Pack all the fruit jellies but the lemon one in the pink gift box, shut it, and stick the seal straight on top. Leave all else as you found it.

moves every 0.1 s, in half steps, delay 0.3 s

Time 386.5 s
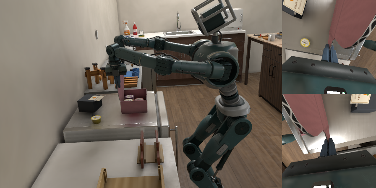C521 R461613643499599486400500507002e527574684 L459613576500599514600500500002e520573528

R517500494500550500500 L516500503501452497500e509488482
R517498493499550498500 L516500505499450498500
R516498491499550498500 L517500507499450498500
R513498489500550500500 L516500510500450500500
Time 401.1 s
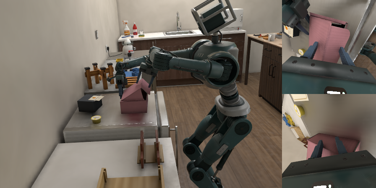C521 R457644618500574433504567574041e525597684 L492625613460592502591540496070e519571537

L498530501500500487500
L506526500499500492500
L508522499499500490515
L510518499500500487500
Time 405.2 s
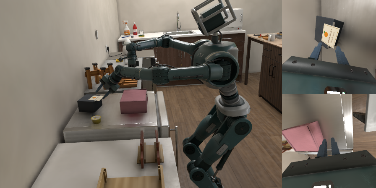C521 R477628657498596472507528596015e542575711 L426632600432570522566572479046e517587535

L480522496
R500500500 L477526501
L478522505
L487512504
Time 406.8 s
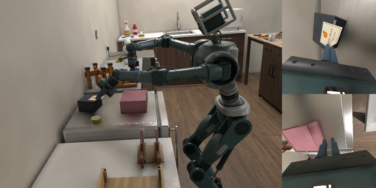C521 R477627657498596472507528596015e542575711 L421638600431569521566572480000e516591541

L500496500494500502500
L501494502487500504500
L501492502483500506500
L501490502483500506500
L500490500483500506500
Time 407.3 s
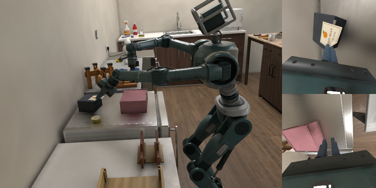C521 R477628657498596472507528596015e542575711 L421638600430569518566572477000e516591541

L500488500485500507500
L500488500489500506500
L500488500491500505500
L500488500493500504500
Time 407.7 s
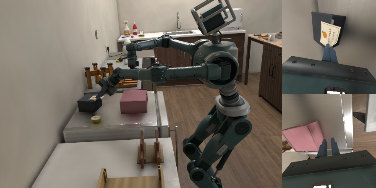C521 R477628657498596472507528596015e542575711 L421637601428569509563570467000e516589545

L502490499495500504500
L502490499497500503500
L502490499497500503500
L502490499497500503500
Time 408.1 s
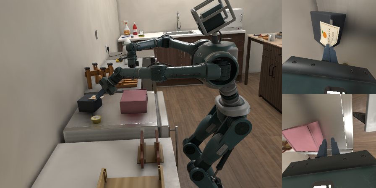C521 R477628657498596472507528596015e542575711 L421636601427568504562569462000e516588548

hold
hold
L502490499497500505500
L499498498493500504500
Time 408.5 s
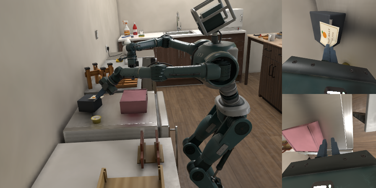C521 R477628657498596472507528596015e542575711 L421636601426568502562568460000e516588549

L501508502490500503500
L503504501489500504500
L503500501490500503500
L501500502492500501500
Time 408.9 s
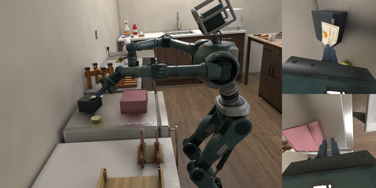C521 R477627657498596472507528596015e542575711 L421634601425566500560568458000e516587549

L501500502492500501500
L501500502494500502500
hold
hold
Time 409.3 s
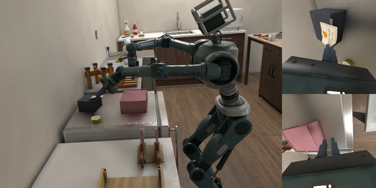C521 R477628657498596472507528596015e542575711 L421634601423564495558566453000e516587552

L502488499
L502474499502500499500
L499460498510500497500
L501454497517500494500
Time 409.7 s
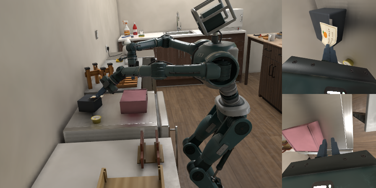C521 R477628657498596472507528596015e542575711 L421634601423563494558566452000e516587553

L518450498522498495500
L542456499523496495500
L565474500522494497500
L582492499516490499500e510474440
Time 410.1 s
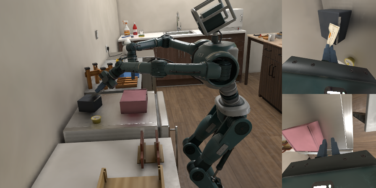C521 R477628657498596472507528596015e542575711 L422625601425566500560568458000e516583549

L588500499513488500500
L589502501513488500500
L589504501513490500500
L588502499513490500500
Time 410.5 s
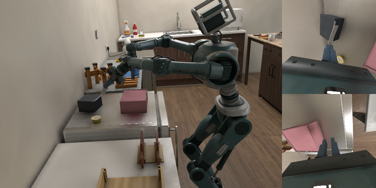C521 R477627657498596472507528596015e542575711 L437620601425566505563573472000e518577536

L588500499513488500500
L586502500513488500500
L570502501509492501500
L551502501506494500500
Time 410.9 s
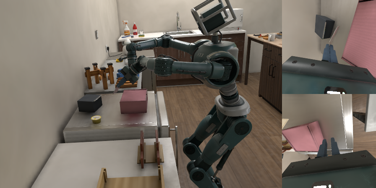C521 R477627657498596472507528596015e542575711 L457620601424565506564575485000e520575527

L532502502504496501500
L517502501502498499500
L506502500
hold
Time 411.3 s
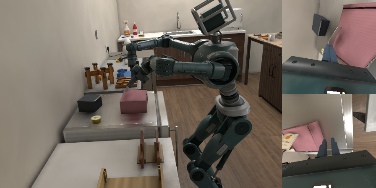C521 R477627657498596472507528596015e542575711 L471620601424564506564577494000e521574524

hold
R499500484504500499500 L508512499501498502500
R497502463508500499500 L516524499501498504500
R494502441513500500500 L520530498500500506500e498506501
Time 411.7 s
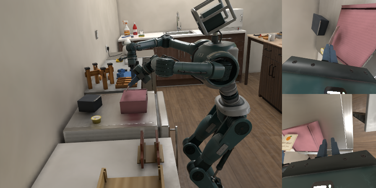C521 R477627657498596472507528596015e542575711 L473620601424564506564577495000e521574524

R491502425515500500500 L524530496501500508500e498508501
R491504419516500499500 L525526498501500508500
R490504417516500499500 L520526498500500506500
R490504417516500499500 L516524499500500506500
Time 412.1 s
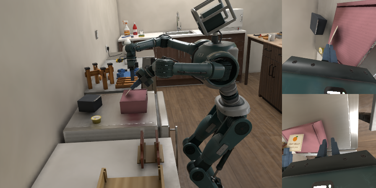C521 R476628647498598479507521598015e538573706 L476625601421561506561579495000e520576524

R491508419515500500500 L516522499500500506500
R494514428513500500500 L515520500
R496518436510500499500e484498425 L510520499501500502500
R496518449506500500500e489502440 L508516499
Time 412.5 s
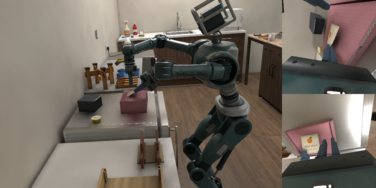C521 R473628629499600492507508599015e529570687 L481631601418557506557582496000e520579525

R495514459504500501500 L506512500
R498510475 L504508501
R500504485
R500502494500500500500 L500500500
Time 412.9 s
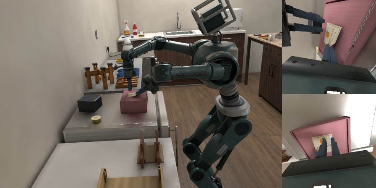C521 R472632615500600499507501600015e525570671 L483635601417556506556583496000e519582526

hold
hold
hold
R497510499
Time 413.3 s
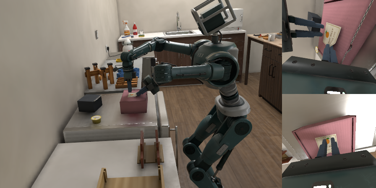C521 R472633613500600500507500600015e524571667 L484635601417556506556583496000e519583526

R497520497
R497520497
R497514499
R500512500
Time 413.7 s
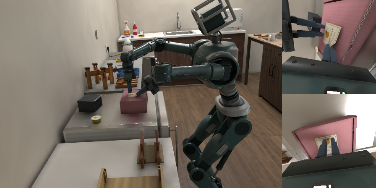C521 R472635612500600500507500600015e524572666 L484635601417556506556583496000e519583526

R500510500
R500506500 L496496501
L494492500500500500513
hold
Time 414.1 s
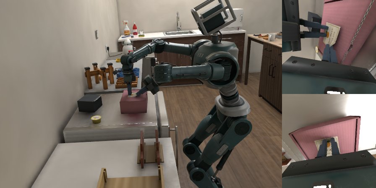C521 R472638612500600500507500600015e523574666 L483635601417556506556583496000e519583526

hold
hold
L502498499
L515490500
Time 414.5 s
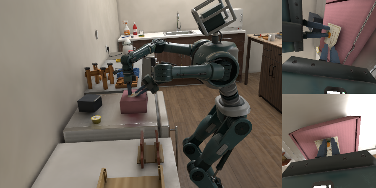C521 R472638612500600500507500600015e523574666 L483634601417556506556583496013e519582526

L526482496
L529472486
R500504500 L523466474500500500517
R500494500 L509464455499500496500
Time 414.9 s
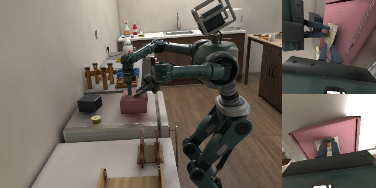C521 R472638612500600500507500600015e523574666 L485633600417556506556583496013e519582526

R506484500 L489466440499500490500
R537484498 L472470433498498480500
R566494496 L460476435497500472500e543476431
R550510499 L455480439498500469500
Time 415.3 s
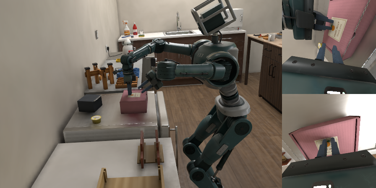C521 R472637612500600500507500600015e523574666 L488625593418558506557582496027e522578519

R516520499 L455482439498500469500
R500518500 L457484438498500467500
R498504501 L461482443498500469500
R498492501 L469484455499500477500
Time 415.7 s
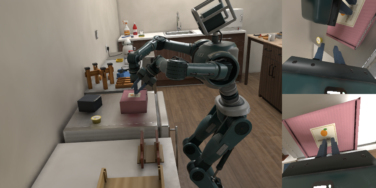C521 R481637612500600500507500600015e525570672 L480620578432573505573568495030e531573504

R499482496 L478492471498500486500
R498482475 L489496487498500492500
R499494456
R498512467 L499500498500500500500
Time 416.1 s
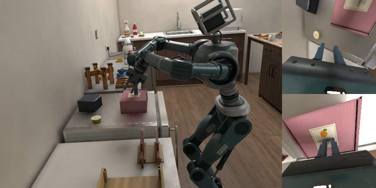C521 R481637611500600500507500600015e525571672 L472617567448586504585552494030e535572499

R499520490
R500516500
R500506500
R500492500
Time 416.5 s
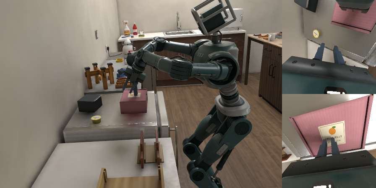C521 R481637605500600500507500600015e524571666 L471616566450587504586550494030e535572499

R496482501
R475482502
R456494501
R469512502
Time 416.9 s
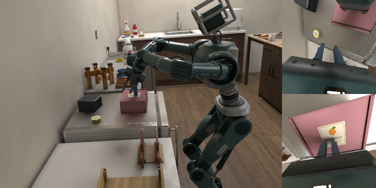C521 R481637605500600500507500600015e524572666 L471616566450587504586550494030e535572499

R490522501
R498516501
hold
hold
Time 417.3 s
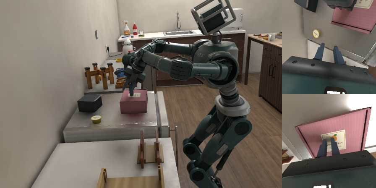C521 R475637605500600500507500600015e523573662 L471616566450587504586550494030e535572499

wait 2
R500486500 L500502500500500500540
R501464504500500500540 L500500500500500500540
R504444518498500501540 L500500500500500500540
R510438537496500501540 L500498500500500500538
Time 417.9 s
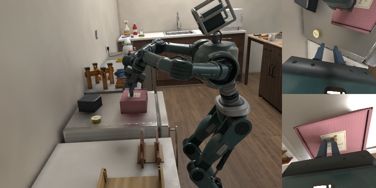C521 R474638606500600500507500600015e523574662 L471616566450587504586550494030e535572499

R515450560492500501540 L500500500
R519464580489500499540
R520472588489500499537
R522474588489500499500
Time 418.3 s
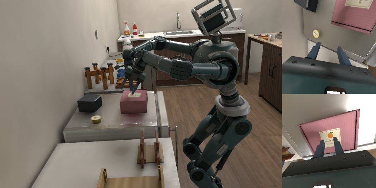C521 R475627610499600498507502600034e525568667 L471616566450587504586550494060e535572499

R522472588490500501500e541490590
R520472588490500501500e547494586
R521474586489500499500e546502578
R519476580489500499500
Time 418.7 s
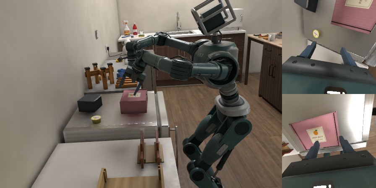C521 R480620628499599490507510599070e531565689 L471616566450587504586550494080e535572499

R515480565492500501500
R510486543496500499500
R504494520
hold
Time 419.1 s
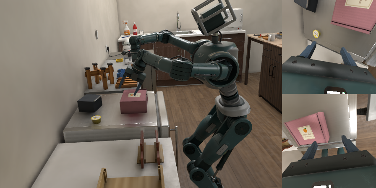C521 R485614647498598481507519598080e542565707 L471616566450587504586550494080e535572499

R500500500
hold
hold
hold
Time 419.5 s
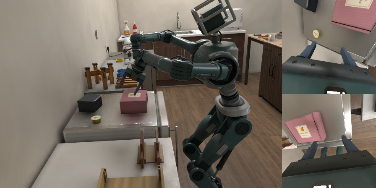C521 R486613653498598479507521598080e545566711 L471616566450587504586550494080e535572499

hold
hold
hold
hold
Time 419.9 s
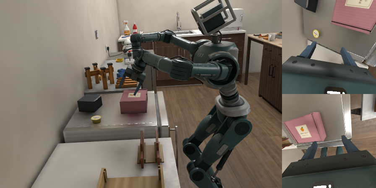C521 R486613653498598479507521598080e545566711 L471616566450587504586550494080e535572499

hold
hold
hold
hold
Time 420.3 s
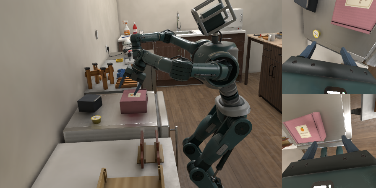C521 R486613653498598479507521598080e545566711 L471616566450587504586550494080e535572499

done
